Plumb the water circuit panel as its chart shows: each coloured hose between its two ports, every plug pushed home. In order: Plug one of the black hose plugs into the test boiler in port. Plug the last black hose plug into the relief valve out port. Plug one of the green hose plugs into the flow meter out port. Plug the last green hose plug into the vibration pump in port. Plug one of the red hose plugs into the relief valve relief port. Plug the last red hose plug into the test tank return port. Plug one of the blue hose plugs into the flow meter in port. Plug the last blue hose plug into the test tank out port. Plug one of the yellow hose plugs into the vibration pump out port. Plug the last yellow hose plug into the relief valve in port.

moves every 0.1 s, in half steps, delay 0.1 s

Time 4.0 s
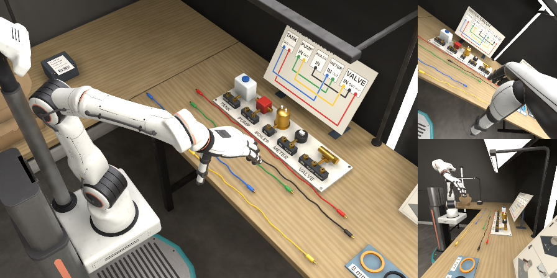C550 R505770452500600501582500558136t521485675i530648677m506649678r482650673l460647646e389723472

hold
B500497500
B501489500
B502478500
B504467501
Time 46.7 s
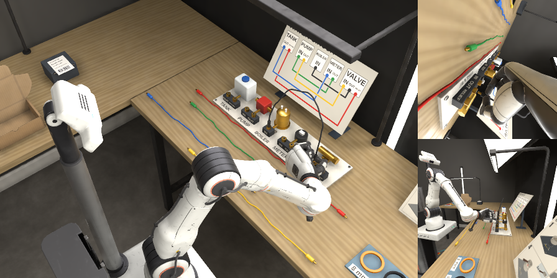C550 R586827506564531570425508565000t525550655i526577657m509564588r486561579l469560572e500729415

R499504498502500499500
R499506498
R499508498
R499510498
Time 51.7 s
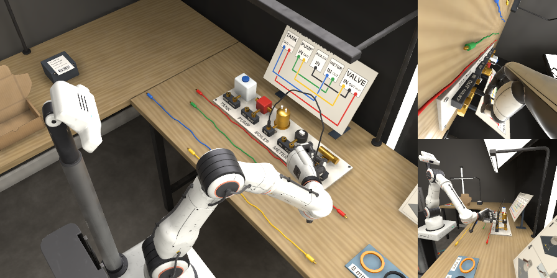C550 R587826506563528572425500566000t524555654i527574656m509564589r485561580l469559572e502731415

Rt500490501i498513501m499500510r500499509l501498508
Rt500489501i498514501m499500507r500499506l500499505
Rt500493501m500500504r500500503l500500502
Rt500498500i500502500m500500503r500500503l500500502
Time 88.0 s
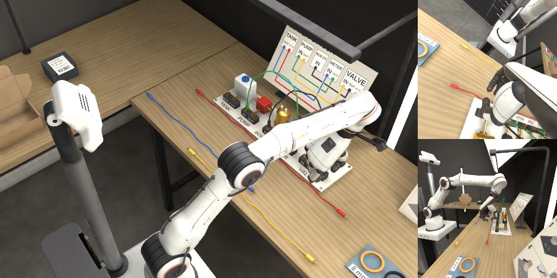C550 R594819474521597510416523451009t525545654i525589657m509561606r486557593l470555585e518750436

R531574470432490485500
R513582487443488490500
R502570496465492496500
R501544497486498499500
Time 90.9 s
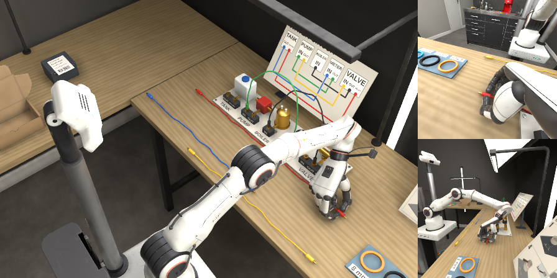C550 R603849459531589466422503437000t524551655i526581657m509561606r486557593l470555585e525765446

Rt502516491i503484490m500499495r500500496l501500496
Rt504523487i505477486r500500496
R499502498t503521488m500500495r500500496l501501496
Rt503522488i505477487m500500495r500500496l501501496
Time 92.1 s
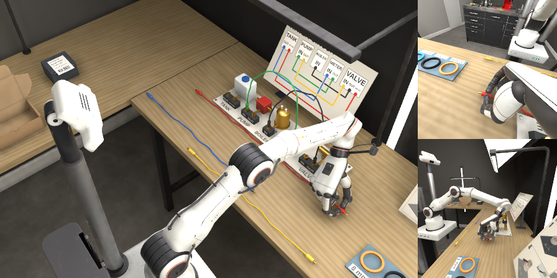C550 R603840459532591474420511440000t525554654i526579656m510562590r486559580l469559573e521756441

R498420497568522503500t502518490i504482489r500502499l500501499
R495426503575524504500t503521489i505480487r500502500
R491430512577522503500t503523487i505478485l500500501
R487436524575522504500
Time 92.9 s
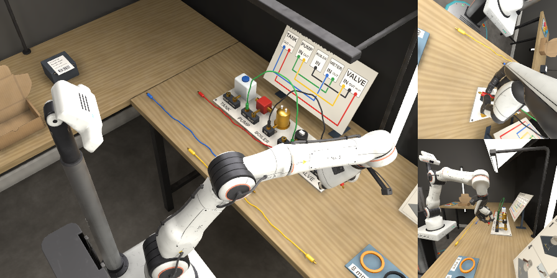C550 R598812473534574557408539504000t525554654i526579657m510564588r486561579l468560572e505732412

R471480567571534508500
R470498577567540511500
R473524582559542513500
R487566564545542517500
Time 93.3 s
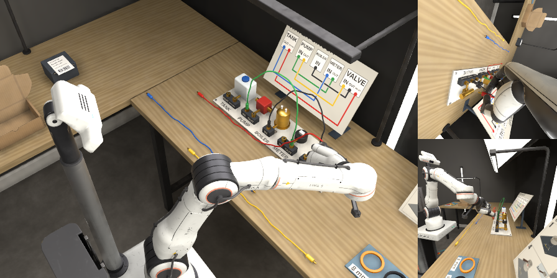C550 R593807487547547574412523541000t525554655i526579657m510564588r486561579l469560572e498728409

R505594539530538522500
R510584520515522517500
R506556510505506509500
R502528503
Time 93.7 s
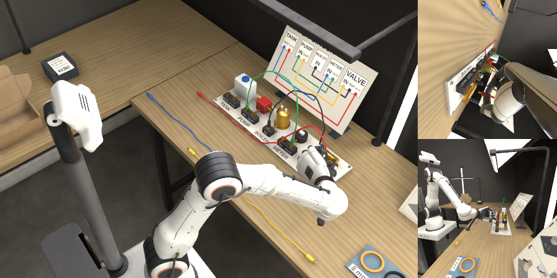C550 R594825498561539569425499566000t525554655i526579657m510564588r486561579l469560572e504731412

R500510500501498502500t503522487i505477485
Rt502518490i504480488m500501499r499501498l500500499
Rt502514493i503484491m500501498l500501498
Rt501510495i502488493
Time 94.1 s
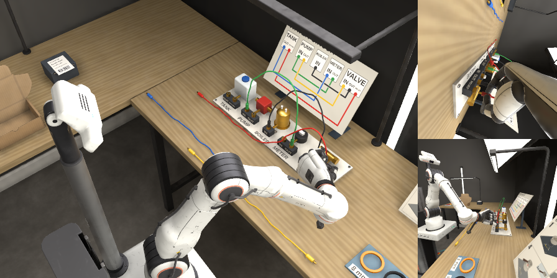C550 R594827498560539570425498566000t525554655i526579657m509564588r486561579l468560572e505732412

Rm499500500l501500500
R497496499m500500501r500500501l501499501
hold
hold
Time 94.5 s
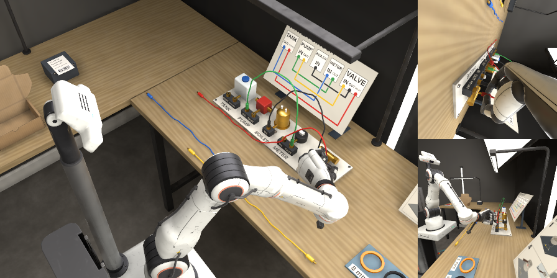C550 R594827498560539570425498566000t525554655i526579657m509565587r485562578l468560571e505732413

R497498499m500499501l501500501
hold
hold
R496500498497500502500
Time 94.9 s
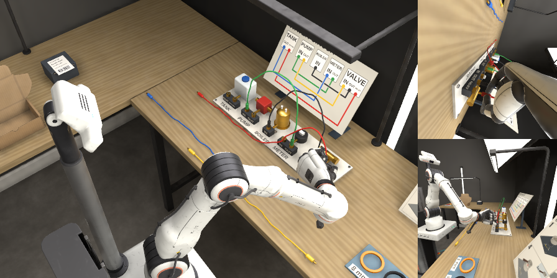C550 R594827498560539570425498566000t525554655i526579657m509564588r485562579l468560572e505732413

R495502496493500504500
hold
hold
hold
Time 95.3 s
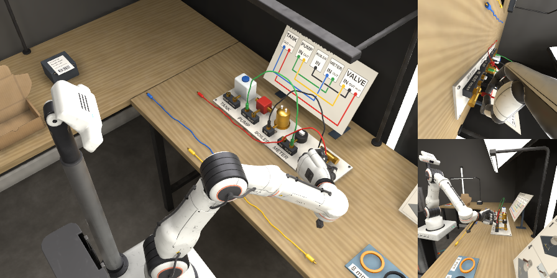C550 R594828498559542569425499566000t525554655i526579657m509564588r485562579l468560572e504731413

hold
R497500499498500501500
R497502499
R499504498
R499506498
R499508498
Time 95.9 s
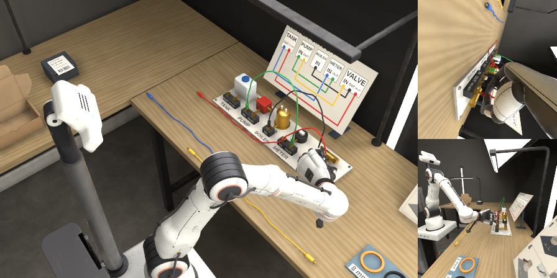C550 R594829498559543568425499566000t525554655i526579657m509564588r485562579l468560572e505732413

R497510499
R498512497t502513493i503485491
R498510497t503516492i504483490
Rt503518490i504481488
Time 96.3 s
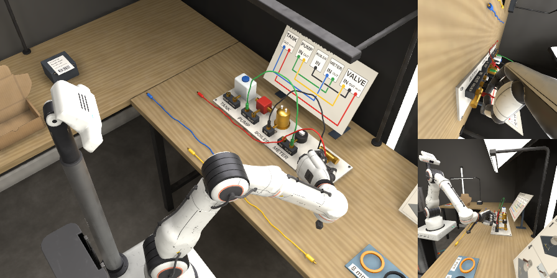C550 R593830498559543568425499566000t524554654i526579657m509564588r485562579l468560572e505732413

Rt504521489i505478486
Rt504523487i505476484
Rt503519490i504481488
R497502499t501506497i501493496
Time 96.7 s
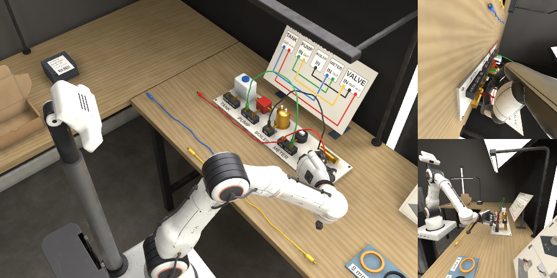C550 R593830498559543568425499566000t524554654i526579657m509564588r485562579l468560572e505732413

R497500499t500499500i499500500l500500501
Rt500498500i500501500l500500501
R499498498t500498500i500502500l501500500
R499496498t500498500i500502500l501500500
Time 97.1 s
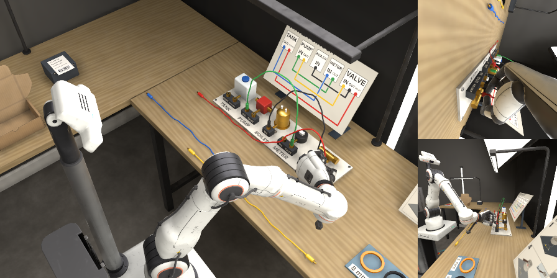C550 R593830498559543568425499566000t524552655i526581657m509564588r485562579l468560572e505732413

R500494500i499502500
R501486502499500498500i500501500
R501478502t500504500i500497500m499498517r500496515l502495513
R498474501499500498500t501506500i501495500
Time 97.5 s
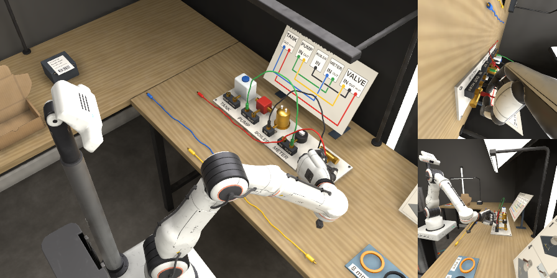C550 R594828498559543568425500566000t524551655i526582657m509562593r486559583l469558575e504731413

R498476501i501495500l501498509
R498486501t500504500i501494500
R500494500t500498500i500494500
Ri501494499
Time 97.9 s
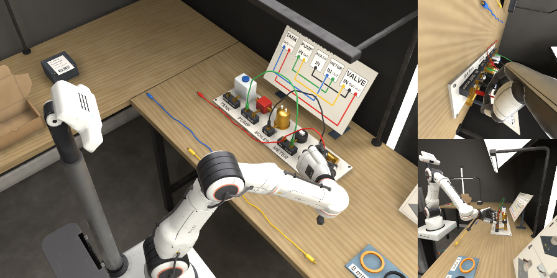C550 R594825499559543568425500566000t525555655i526578658m509562605r485558594l470555585e502730412

R499498498t500499499i501493498
Rt500506497i501495496m500500499r500500499l501500499
Rt500511496i501493495m500500495r500500496l501500496
Rt500508497i501495496
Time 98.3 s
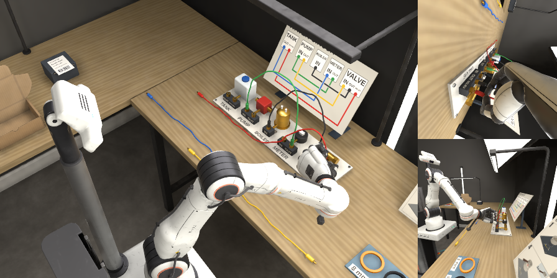C550 R594825499559543568425500566000t525554655i527575657m509562603r486558592l470556583e502730412

Rm500500495r500500496l501501496
Rt501507497m500500496r500500496l501501496
R497500499i501494496m500500496r500501496
R496502500m500500496r500501496l500501497
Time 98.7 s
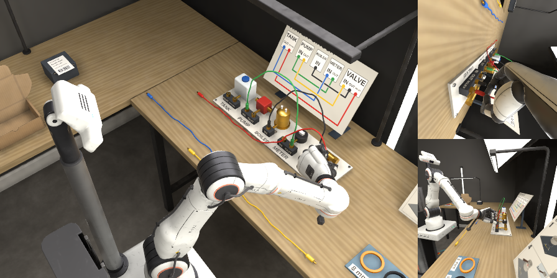C550 R594825499559543568425500566000t525555655i527575657m509562597r486558586l470557578e502730412

R496504500i501493496m500500496r500501496l500501497
R497508499t501508496i501492495m500500496r500501496l500501497
R497514499t501510496i502491495m500501496r500501496l500501497
R496518498t501511495i502490494m500501497r500501497
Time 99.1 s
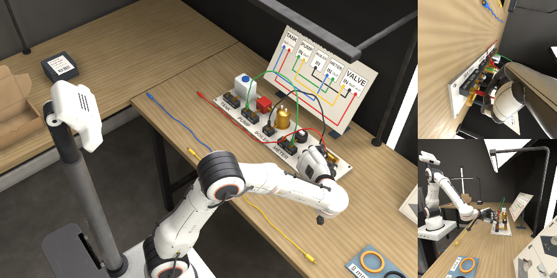C550 R594825499560543568425500566000t524555655i526575657m509562591r486559582l469558574e503731413

R496522498t502512494i502489493m500502498r500502498l500501498
R496524498i502488493
R496522498m500501499r499502499
hold
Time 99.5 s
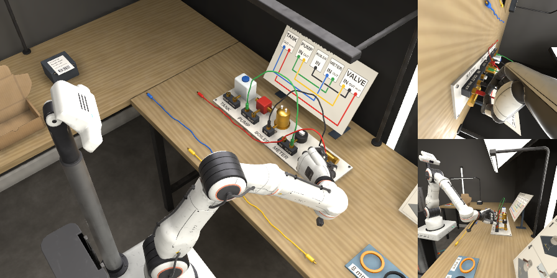C550 R594827499560542568425500566000t523555655i526575657m509564589r486561579l469559572e504731413

hold
R497508499t502510495i502490494m500499501r500500501l500500501
R497500499500500500500t502502497i501499497m500497505r500497504l501500504
R497498499t501493500i499509499m500500509r500499507l501497509
Rt501490501i499513500m500499509r500498508l501497510
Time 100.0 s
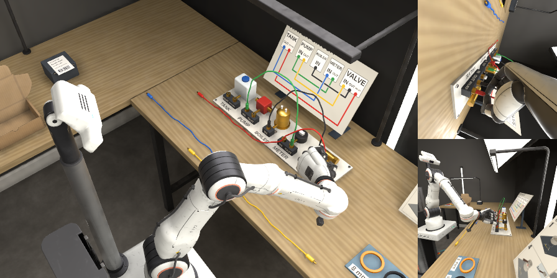C550 R594827499560543568425500566000t524554654i526578656m509562594r486559584l469558577e503731413

Rt500490501i498512501
Rt500495500i499505500m500500503r500500503l501499504
Rm500500503r500500503
Rm500500503r500500503
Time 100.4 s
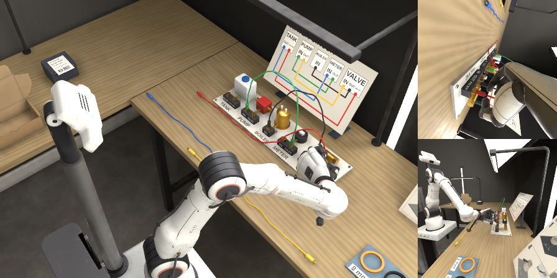C550 R594827499560543568425500566010t524544655i525589657m509562600r486558590l470555584e503731413

R498496497t500501500m500500503
R488494488500502500500m500500503r500499502
R475486475498504501500
R461466458500506500500
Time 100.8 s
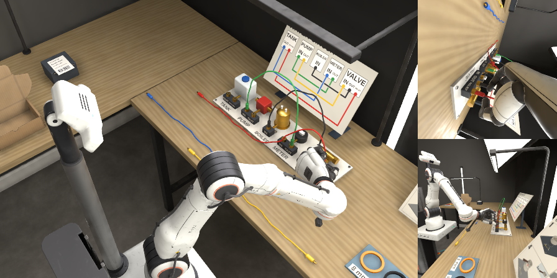C550 R591826496561543567426500567009t525545655i525589656m509562604r486557593l470555585e500729411

R450446453502510499500
R438432479504516500500
R427426519508520505500
R420446561509518515500
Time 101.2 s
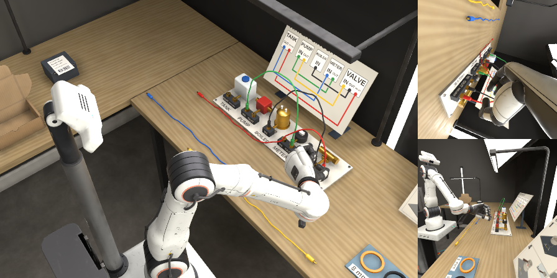C550 R581814491567541562432499574009t525545655i525589656m509562605r486557593l470555585e485723407

R415468587510514524500
R417486598509512530500
R416490600511514533500
R415494603511516538500
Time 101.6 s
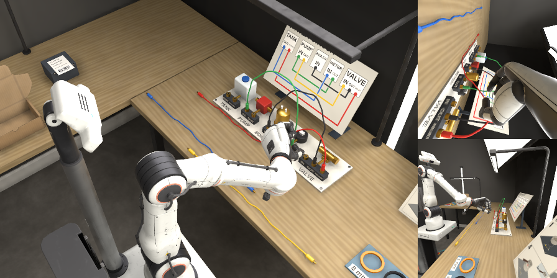C550 R560808512565553555447479582009t525545655i525589656m509562605r486557593l470555585e466720404

R416496605512518542500
R420496603511520545500
R417498606509520549500
R421500604507522550500
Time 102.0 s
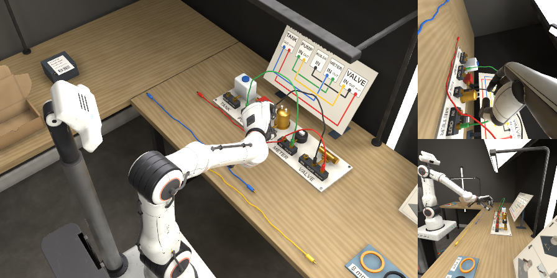C550 R541809534552571548472461588009t525545655i525589656m509562605r486557593l470555585e466720406

R421502604507524554500
R421502604505526555500
R420504607504526553500
R420506607503528555500
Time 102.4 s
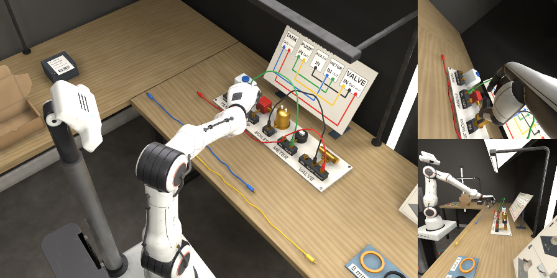C550 R524811554531586541504456590009t525545655i525589656m509562605r486557593l470555585e468721413

R424508602500528554500
R427508599499526552500
R434512592500522547500
R436514588500520542500
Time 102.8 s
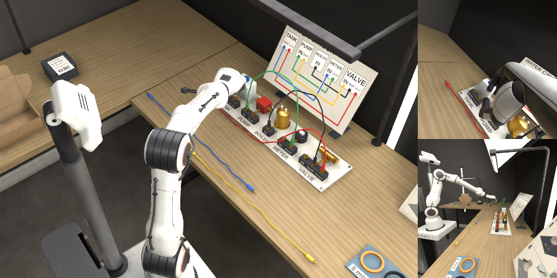C550 R505814576503594534539467586009t525545655i525589656m509562605r486557593l470555585e470725429

R435520589497520542500
R438530587495518538500
R443544579496518535500
R462568553493518530500
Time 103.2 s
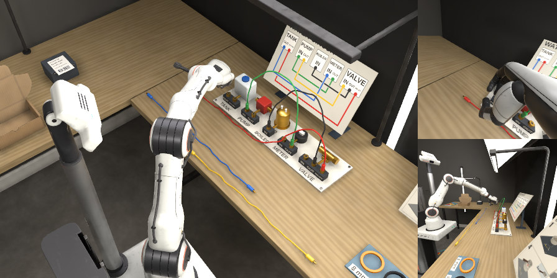C550 R489820594479593530558487580009t525545655i525589656m509562605r486557593l470555585e471733446

R483586527487516524500
R496574509490510515500
R501548502496504505500
R501520497
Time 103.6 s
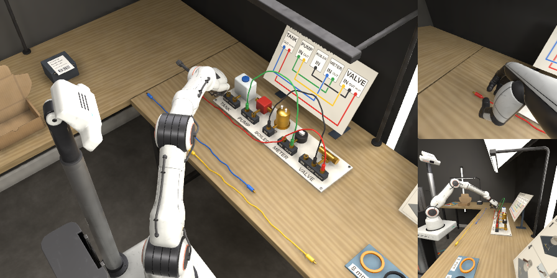C550 R485837600468591524567504575009t525545655i525589656m509562605r486557593l470555585e472743460

R501504497500500500500
hold
hold
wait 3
R501496497
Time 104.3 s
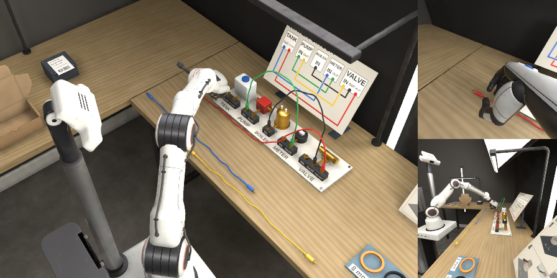C550 R485838600467591524567504574009t525545655i525589656m509562605r486557593l470555585e472743460

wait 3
R489504509498508492500
R479510522494514487500
R475514529492518484500
R481520526494520483500
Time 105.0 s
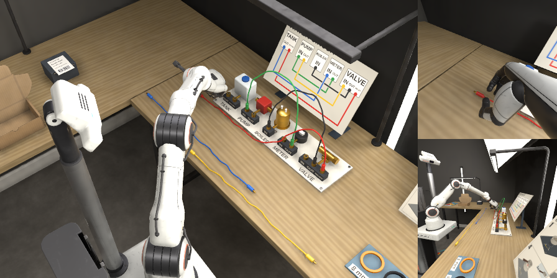C550 R483840602473593524570502571009t525545655i525589656m509562605r486557593l470555585e469745463

R485522518495516484500
R489524509498510489500
R495520503
R499516498501502497500
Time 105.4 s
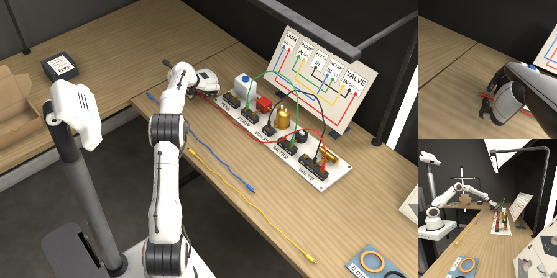C550 R480846606486596523578497562009t525545655i525589656m509562605r486557593l470555585e464752469

R500512496
R495510491
R493508488503500505500
R492504486508498514500
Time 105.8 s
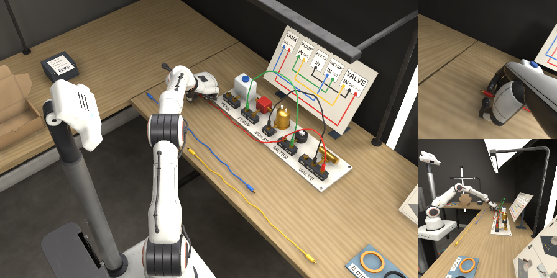C550 R480849606486596523579497562009t525545655i525589656m509562605r486557593l470555585e464751469

R495502489514498519500
R498502492515500521500
R499500494511500519500
R501500497507500512500t499498501
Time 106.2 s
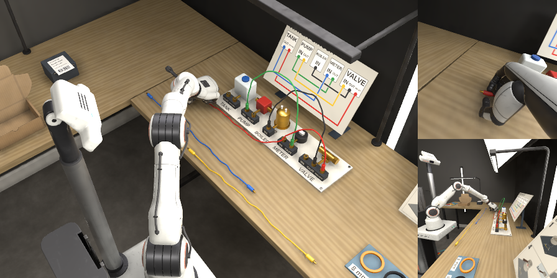C550 R478849605473591532578502562008t525546654i525589656m509562605r486557593l470555585e467748466

Rt500499501i500499501
R498504497t500499500r500500501
R498504497501500502500t500500499
hold
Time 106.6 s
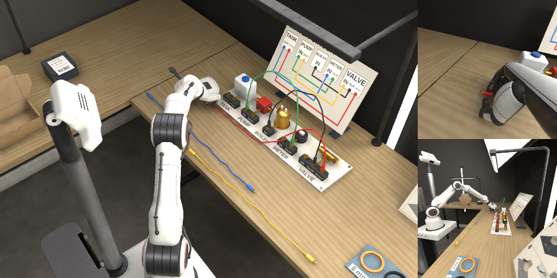C550 R478849605470589534578503562009t524544655i525588657m509562605r486557594l470555585e467748465

hold
Rt500502500i500497499
Rt500504501i501494500
hold
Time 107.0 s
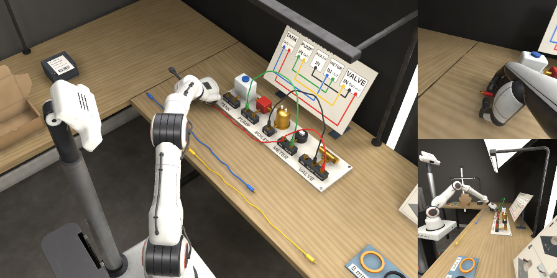C550 R478849605470589534578503562007t524546654i525587657m509562605r486557594l470555585e467748465

Rt500504500i501495500
Rt500503500i500495500
Rt500503500i500495500
Rt500504500i500498500
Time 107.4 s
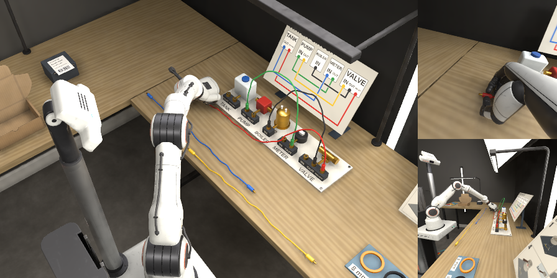C550 R478849605470589534578502562000t524550655i526580657m509562605r486557594l470555585e467748465

Rt500504498i501495497r500500499l500500499
Rt502513492i503486491m500500497r500501496l500501497
Rt503521487i505478485m500500495r500500496l501501496
Rt503523486i505477485r500500496l501501496
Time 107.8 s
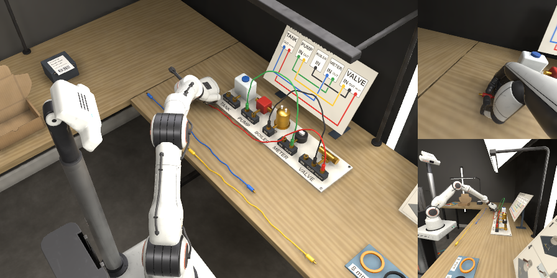C550 R478849605470589534578503562000t525552654i526578656m509562603r486557591l469556582e467748466

Rt502524487i505476485m500500495r500500496l501501496
Rm500500496r500501496
Rm500500496r500501496l501501497
R501502497m500500496r500501496l500501497
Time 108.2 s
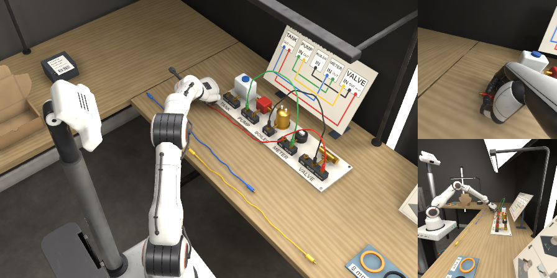C550 R478849605470589534578503562000t525553654i526578656m509562597r486557587l470557578e467748466

Rm500500496r500501496l500501497
R501500497m500500496r500501496l500501497
R500484496502500499500m500501496l500501497
R500462496505498497500r499502498
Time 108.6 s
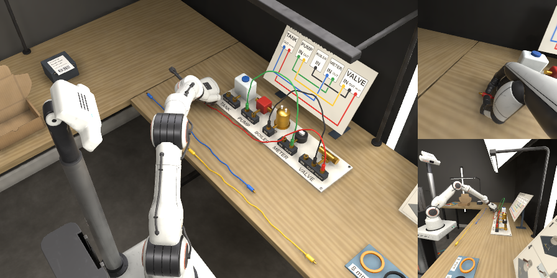C550 R478849605470589534578503562000t525553654i526578656m510562591r486559581l469559574e467747465

R499430498508486490500t502521489i504480488m500502498r499502498
R499412498510474482500t501516491i503484490m500501497r500502497l500501498
R502410496512466474500t501512494i503487493m500501497
R506418494512460467500t501515492i503485491m500501499r500502499
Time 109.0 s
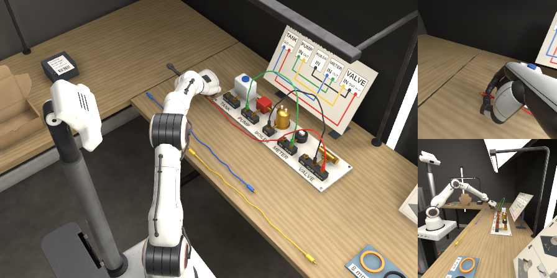C550 R478836605473589536572494570000t525553654i527578656m509564588r486560579l469560572e467742460

R509430492510460463500t502518490i502482489m500500501l501500501
R516440488511462460500t502521488i499480487r499500501
R523448484512466458500t504523486i499478485
R530452477510466452500t505524486i504477484m500500501l500499501
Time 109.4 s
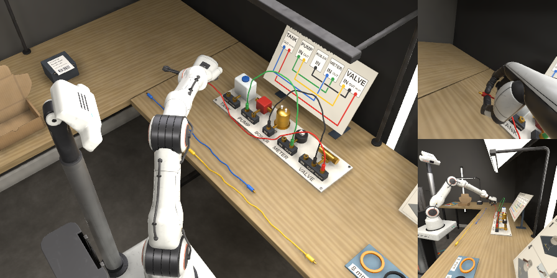C550 R482819604490591539539468586000t523553654i527578657m510564588r486561579l469560572e469735451

R529458475509470453500
R524474481507480465500
R518488487503488475500
R513492487504492479500
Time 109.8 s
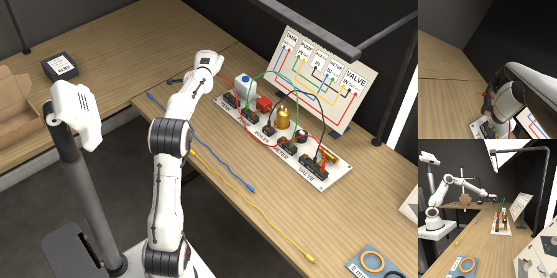C550 R489812600509589545511454588000t523553654i526578657m509564589r485561579l468559572e469732446

R513488487504494479500t506523487i505477485
R518486484504494472500i505478485
R525486480502492461500t505519490i504481488m500500499r500501499l501500499
R536486474503490451500t504515492i503485491m500501498r500502498l500501498
